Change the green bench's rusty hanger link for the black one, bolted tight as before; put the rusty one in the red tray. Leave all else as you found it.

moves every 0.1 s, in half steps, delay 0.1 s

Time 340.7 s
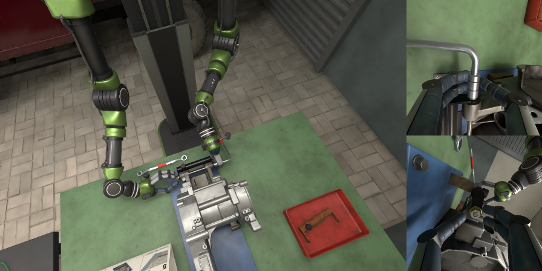C564 R458706300595500532485412545030t500476646i512523647m488523646e408646364 L507704317526587459527452417014t500515643i512484645m488485645e518649434

hold
hold
hold
hold
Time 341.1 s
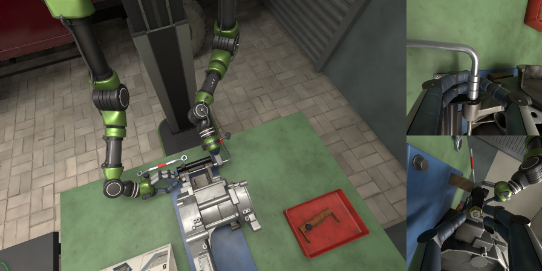C564 R458706300595500532485412545030t500476646i512523647m488523646e408646364 L507704317526587459527452417014t500515643i512484645m488485645e518649434

hold
hold
hold
hold
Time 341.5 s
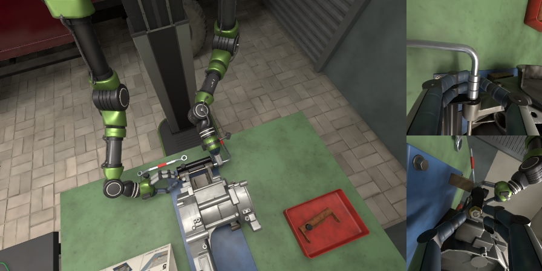C564 R458706300595500532485412545030t500476646i512523647m488523646e408646364 L507704317526587459527452417014t500515643i512484645m488485645e518649434

hold
hold
hold
hold
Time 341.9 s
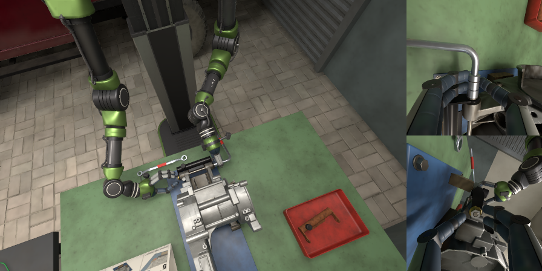C564 R458706300595500532485412545030t500476646i512523647m488523646e408646364 L507704317526587459527452417014t500515643i512484645m488485645e518649434

hold
hold
hold
hold
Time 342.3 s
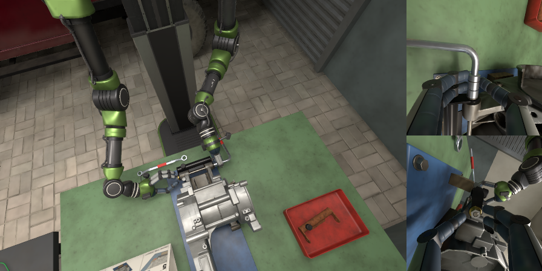C564 R458706300595500532485412545030t500476646i512523647m488523646e408646364 L507704317526587459527452417014t500515643i512484645m488485645e518649434

hold
hold
hold
hold
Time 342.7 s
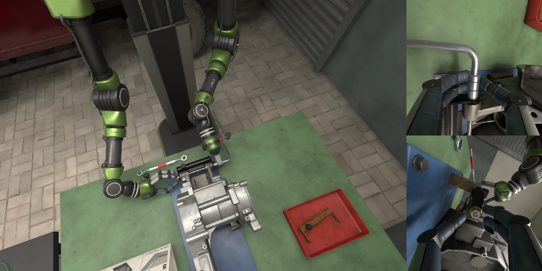C564 R458706300595500532485412545030t500476646i512523647m488523646e408646364 L507704317526587459527452417014t500515643i512484645m488485645e518649434

hold
hold
hold
R506498505
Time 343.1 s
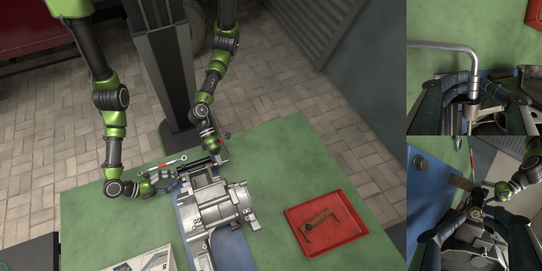C564 R458706300595500532485412545030t500476646i512523647m488523646e408646364 L507704317526587459527452417014t500515643i512484645m488485645e518649434

R511498507
R513498509
R513500507t500504500i500495500m500496500
R508500506t500503499i500497499m500498500
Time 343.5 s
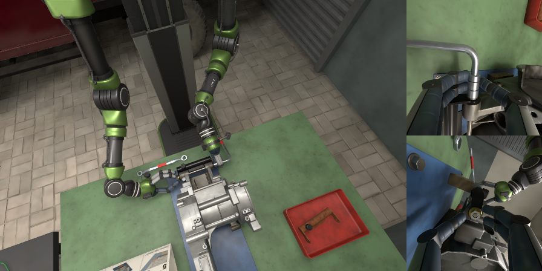C564 R459706300595500532485412545030t500476646i512523647m488523646e408646365 L507704317526587459527452417014t500515643i512484645m488485645e518649434

Rt500508498i500494498m500495499
Rt500501500i500498500m500499500
Rt500505499i500495499m500496499
Rt500509497i500491498m500492498
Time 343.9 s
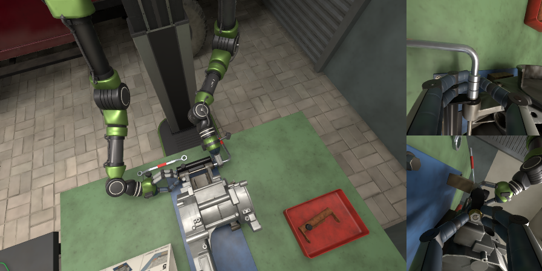C564 R460706301595500532485412545021t500482644i512520646m488519646e408646366 L507704317526587459527452417014t500515643i512484645m488485645e518649434

Ri500491497m500493498
Rt500508497i500490497m500494498
Rt500507497i500489496m500495498
Rt500509496i500486496m500493498
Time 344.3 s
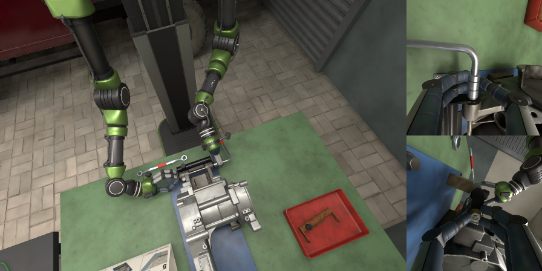C564 R460706301595500532485412545014t500486643i512519647m488514645e408646365 L507704317526587459527452417014t500515643i512484645m488485645e518649434

R501500502504500501500
R501500502528500508500
R499500503554500519500t500509497
R499500504575500527500
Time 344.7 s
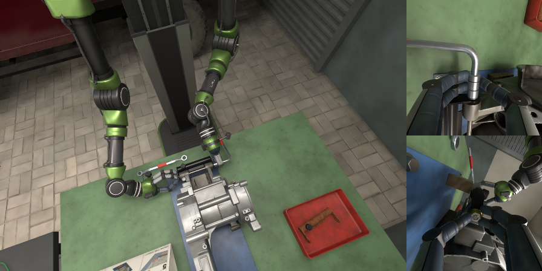C564 R460706301595499532485410541012t500487643i512519647m488514645e408646365 L507704317526587459527452417014t500515643i512484645m488485645e518649434

R499500504585500530500m500493497
R499500504587498530500t500510496i500490497m500492497 L499496503
R499498504589498529500
R499498504589498529500i500492497m500490497
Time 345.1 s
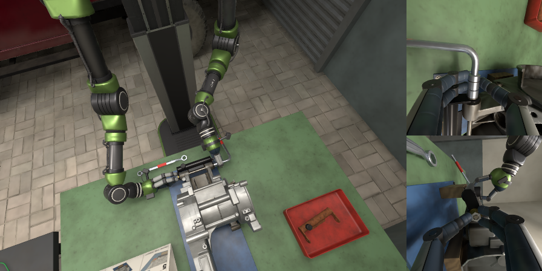C564 R460706301595499531500400497010t500488643i512515646m488514645e409644357 L507704317526587459527452417014t500515643i512484645m488485645e518649434

R501498504582498529500i500490496m500491497
R501496504559498522500
R501496502531498513500 Lt500479491i500521490
R501498502
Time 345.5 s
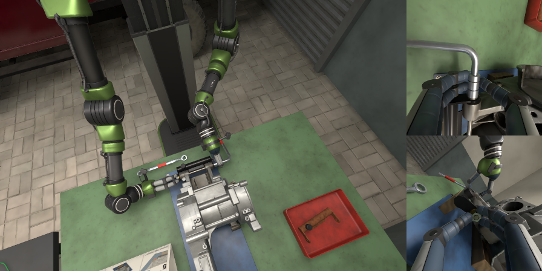C564 R460706302595499532515413452009t500488643i512513646m488515646e409637344 L507704317526587459527452417014t500515643i512484645m488485645e518649434

hold
hold
hold
hold
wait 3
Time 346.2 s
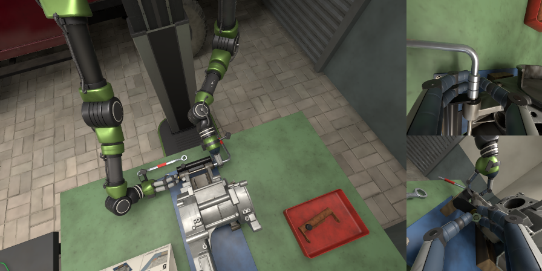C564 R460706302595499532517416449009t500488643i512513646m488515646e410636342 L507704317526587458527452417014t500515643i512484645m488485645e518649434

hold
Rt500508497i500492497m500491497
Rt500502499i500497499m500496499
Rt500495501i500504500m500501500
Rt500492502i500506501m500504501
Rt500492502i500507501
Rm500505501
Rt500493501i500506500m500508501
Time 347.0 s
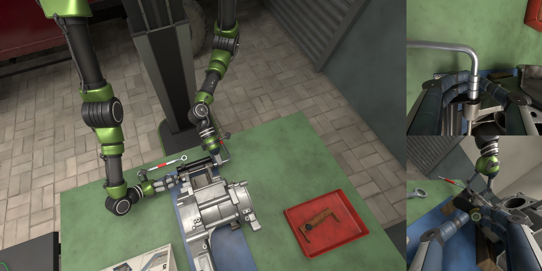C564 R460706301595500532517416448020t500481645i512518646m488518646e410636342 L507704317526587458527452417014t500515643i512484645m488485645e518649434

Rm500505500
Rt500497500i500503500
hold
R501498502486500496500
R501500502458500486500
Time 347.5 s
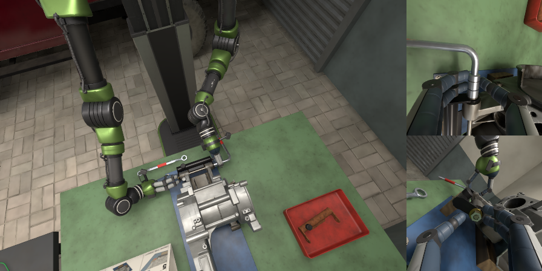C564 R460706302595500532517416448031t500476645i512523646m488523646e410636342 L507704317526587458527452417014t500515643i512484645m488485645e518649434

R501500502430500476500
R501498502411502469500
R500498500406502468500
R500498500404502467500
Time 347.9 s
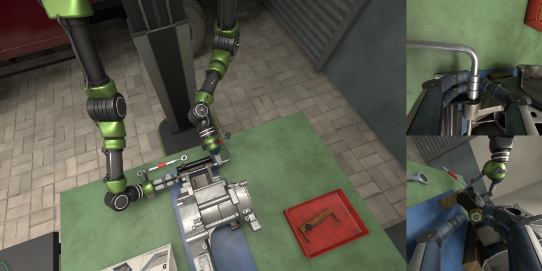C564 R460706301595500533507403478031t500476645i512523646m488523646e409641352 L507704317526587458527452417014t500515643i512484645m488485645e518649434

R500498500405502469500
R500498500405502469500
R500498500418502473500t500505500i500496500m500495500
R500500500449502482500
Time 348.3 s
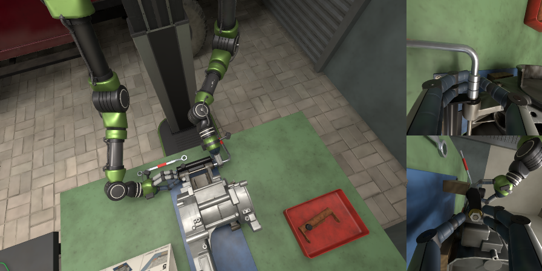C564 R461705301595500533489406532031t500476645i512523646m488523646e408646363 L507704317526587458527452417014t500515643i512484645m488485645e518649434

Rt500501500i500499500m500499500
R499500503493502498500t500505498i500496499m500496499
Rt500508497i500492498m500494498
Rt500513495i500487496m500490497 Lt500479490m500518493
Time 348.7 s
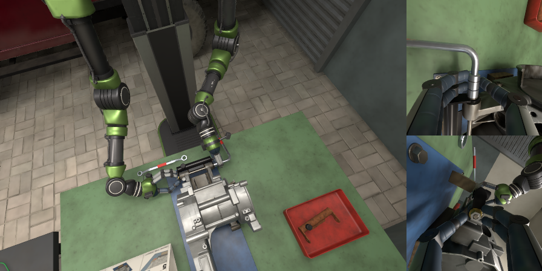C564 R461706301595500532482417552024t500480645i512522647m488520646e408646366 L507704317526587458527452417014t500515643i512484645m488485645e518649434

R501500502t500510496m500492497
hold
hold
hold
hold
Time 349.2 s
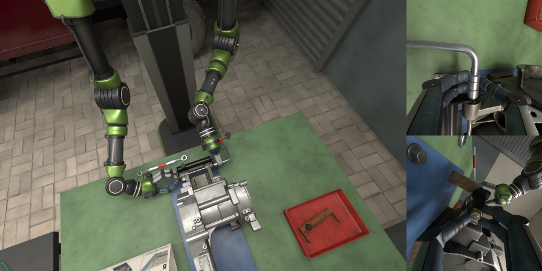C564 R460705301595500532482417552014t500487642i512521647m488513644e408646366 L507704317526587458527452417014t500515643i512484645m488485645e518649434

hold
R501500502512500505500
R501500504538500513500
R501500504563500520500
R499500504579498526500t500508497i500487496m500494498
R497500505584498528500i500490497
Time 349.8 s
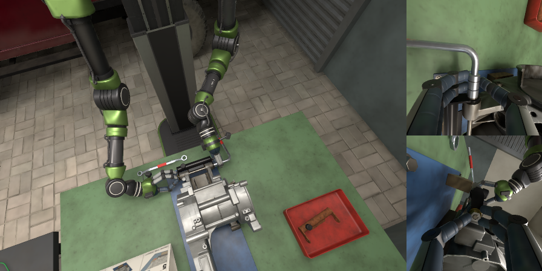C564 R461705301595499532487408538012t500487642i512518646m488513644e408646364 L507704317526587458527452417014t500515643i512484645m488485645e518649434

R498500507585498530500m500494499
R498500507585498530500t500509497i500493498m500493498
R500498506587498530500
R500498506575498525500m500491496
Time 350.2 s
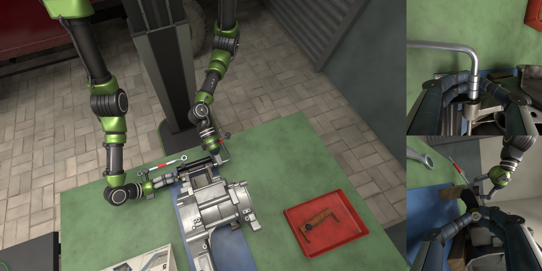C564 R460706301595499531502400490010t500487642i512515646m488514645e409643355 L507704317526587458527452417014t500515643i512484645m488485645e518649434

R501496504547498517500t500507498i500496499m500490496
Rt500508498i500496499m500488496
Rm500487496
Rt500508497i500496499m500486495
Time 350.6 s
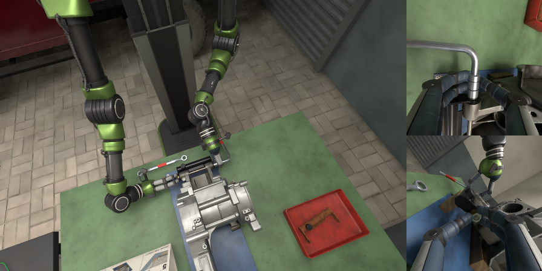C564 R460706302595499532513410459009t500489643i512513645m488516645e409639347 L507704317526587458527452417014t500515643i512484645m488485645e518649434

Rt500509497m500485495
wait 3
Rt500510496
hold
Rt500509496m500487495 Lt500482492i500518492m500516494
Rt500504498i500499499m500494498 Lt500492497i500508497m500507498
Rt500499500i500501500m500501500 Lt500501500i500499500m500499500
Rt500498500i500502500m500502500 Lt500502500i500498500m500498500
Rt500497500i500503500m500503500
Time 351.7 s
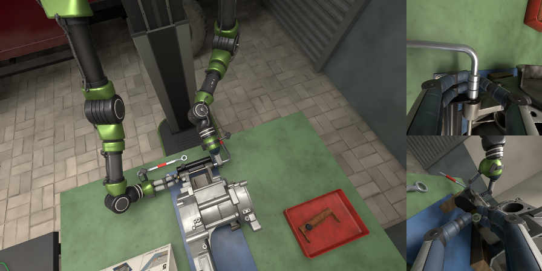C564 R460706302595499532514410458009t500488643i512513646m488516646e409639346 L507704317526587458527452417016t500516644i512483645m488483646e518649434

Ri500503500 L501500502
Rt500498500i500504500m500502500 Lt500502500i500499500m500499500
Rt500493501i500511501m500505500 L503500503t500506501i500496500m500495500
R500498500t500495501i500508501m500501500 L506498505
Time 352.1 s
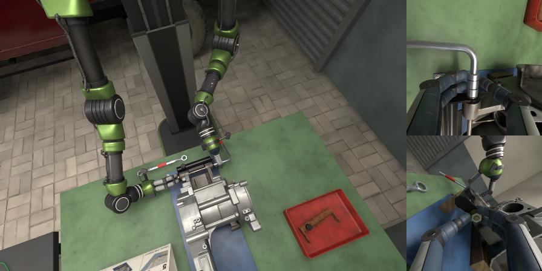C564 R460706302595499532514410459014t500485643i512514645m488519646e409639346 L507704317526587458527452417020t500518644i512480646m488481646e518649434

R487500498498500501500t500496502i500503501 L502482512t500509502i500492501m500492501
R470498490492496502500 L493462523t500507501i500495501
R460498485475488508500t500499501m500499501 L483442534
R457496482456478514500 L479430540
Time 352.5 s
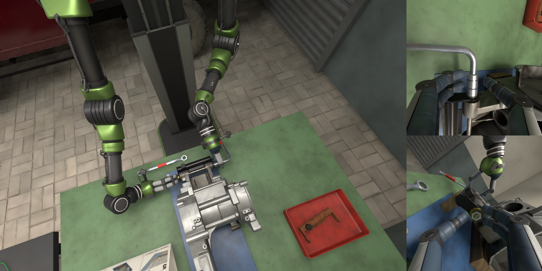C564 R459706301595500533514410460024t500480645i512521647m488521646e409638345 L507702318526587458527452417036t500526645i512473646m488474646e518648436

R463496482438470517500 L484438543t500501500i500499500
R470496484431466519500 L490452541
R479494486427464521500 L495472531
R486494488425464521500
